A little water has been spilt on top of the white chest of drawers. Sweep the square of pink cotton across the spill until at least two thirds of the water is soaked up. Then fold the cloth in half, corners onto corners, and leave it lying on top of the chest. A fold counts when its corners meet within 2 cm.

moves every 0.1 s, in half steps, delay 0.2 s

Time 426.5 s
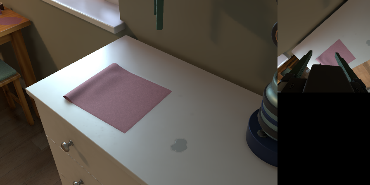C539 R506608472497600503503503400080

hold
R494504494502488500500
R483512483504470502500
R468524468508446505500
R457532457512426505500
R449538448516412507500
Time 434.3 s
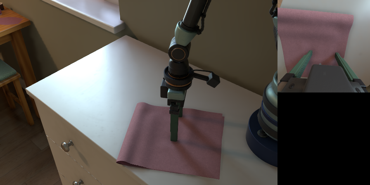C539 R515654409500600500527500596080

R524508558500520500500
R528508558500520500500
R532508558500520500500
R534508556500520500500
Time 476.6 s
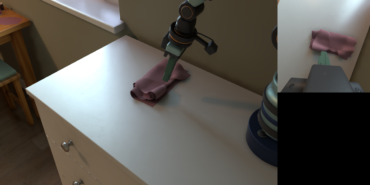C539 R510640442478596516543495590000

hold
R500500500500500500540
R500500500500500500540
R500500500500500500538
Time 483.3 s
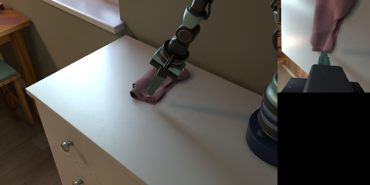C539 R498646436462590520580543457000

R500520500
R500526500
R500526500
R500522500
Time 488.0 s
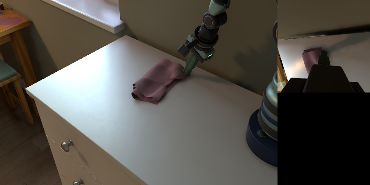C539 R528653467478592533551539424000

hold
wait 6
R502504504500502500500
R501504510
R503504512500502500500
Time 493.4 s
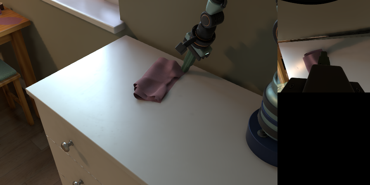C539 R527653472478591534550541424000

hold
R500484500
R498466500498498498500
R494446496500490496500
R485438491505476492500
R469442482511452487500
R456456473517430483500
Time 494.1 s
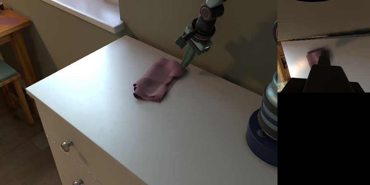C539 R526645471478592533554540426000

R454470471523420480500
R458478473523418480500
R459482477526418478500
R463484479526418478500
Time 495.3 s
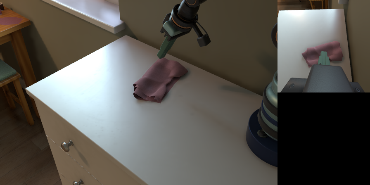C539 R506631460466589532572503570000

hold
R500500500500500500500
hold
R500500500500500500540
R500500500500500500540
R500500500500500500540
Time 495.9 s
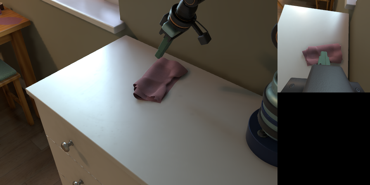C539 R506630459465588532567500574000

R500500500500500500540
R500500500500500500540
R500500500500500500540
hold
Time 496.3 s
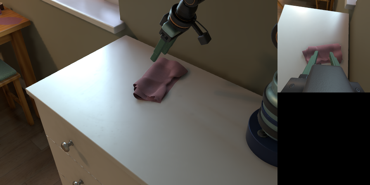C539 R506630459465588532567500574055

hold
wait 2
R503504508494518506460
R505508516487536511460
R506512524481554517460
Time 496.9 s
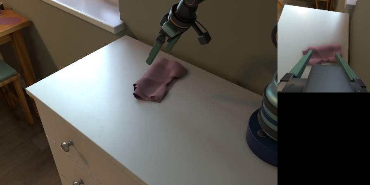C539 R506630460466588532571502571080

R508516529479566521500
R510518533476572524460
R512518535476576526460
R512516537474578526500
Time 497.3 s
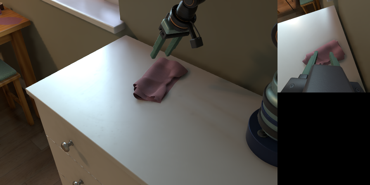C539 R507634465467588533592522532040

R510516537474578526500
R510518535476576526500
R512520535478576529500
R510524535478574527500
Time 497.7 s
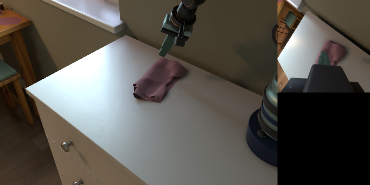C539 R510637473470589535587541473000

R508528533480568525500
R504532524487546517500
R503534514493524510500
R497526512498510504500
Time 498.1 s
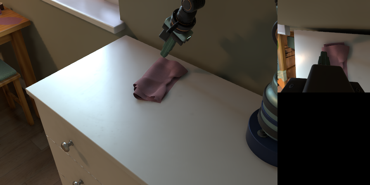C539 R511643479471588537558547433000

R495516510
R493510510
R493510508502500502500
R493512508
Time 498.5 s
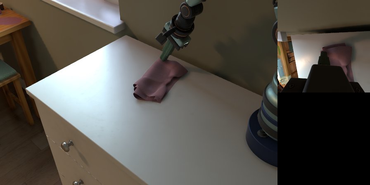C539 R510648481471588537554547430000

R491512507
R491510509
R493510508
hold
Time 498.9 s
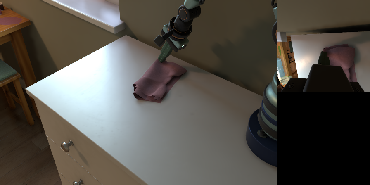C539 R509650483471588538553548430000

hold
hold
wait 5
R496504504
R493506510
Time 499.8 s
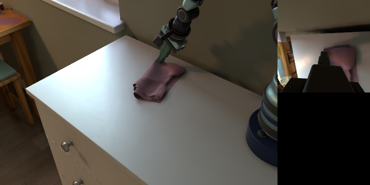C539 R508651483471588538553548430000

R491508511
R493506510502500500500
R496504506
hold
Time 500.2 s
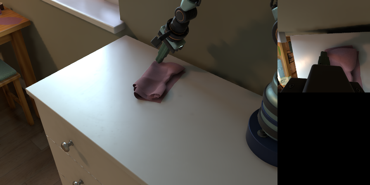C539 R507652485470588538554548431000

R500500500500500500500
R500500500
hold
hold
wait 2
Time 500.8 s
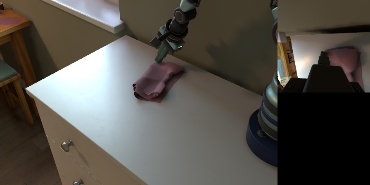C539 R507652486470587538554548431000

hold
R500504500
R500506500
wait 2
R500492500
R500478500
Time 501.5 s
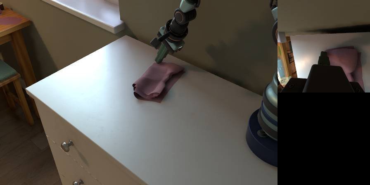C539 R507653486470587538553549431000

R500458498
R501444492500498500500
R496442470500494500500
R494452447498490498500
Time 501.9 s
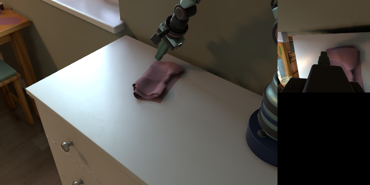C539 R507647485470587538554549431000

R491470427496486498500
R490486415496484498500
R488498411498482498500
R486502409498480498500
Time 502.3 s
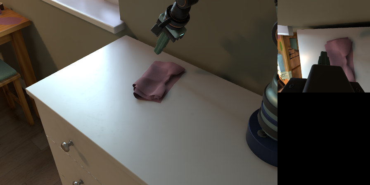C539 R505638474468588535560547435000

R486510411496480498500
R486514413496480498500
R488516417498480498500
R489514427498480498500
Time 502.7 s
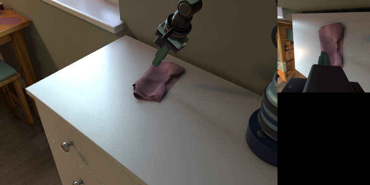C539 R503639455465589529569545443000

R490512441498484498500
R493510457498490498500
R496506476498494500500
hold
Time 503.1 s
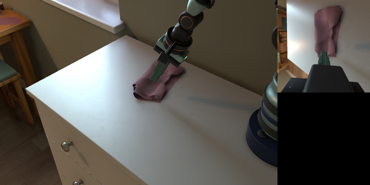C539 R501641442463590523576543452000

R498500496
hold
R498498500500500500540
R496482502500500500540
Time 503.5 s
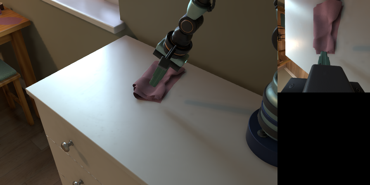C539 R501642440463590523577543453000

R492464505500498500540
R487446515504494500540
R482434525506490498540
R480430533510484499533
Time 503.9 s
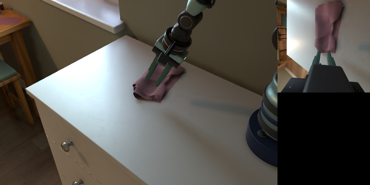C539 R499637441463590523578543454047

R479436539514480497500
R481448537514482497500
R486460529510486499500
R493478516506492498500
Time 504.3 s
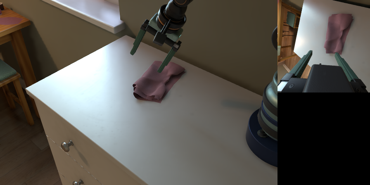C539 R495623448462589525583545467080

hold
hold
hold
hold
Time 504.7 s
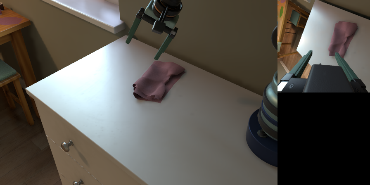C539 R494619451461588527585545473080

hold
hold
hold
hold
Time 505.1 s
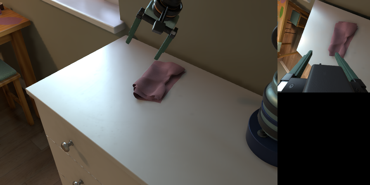C539 R494619451461588527585545473080

hold
hold
hold
hold
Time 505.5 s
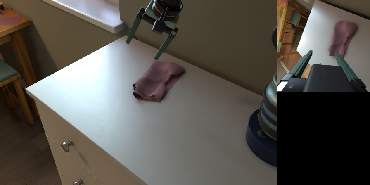C539 R494619451461588527585545473080

done
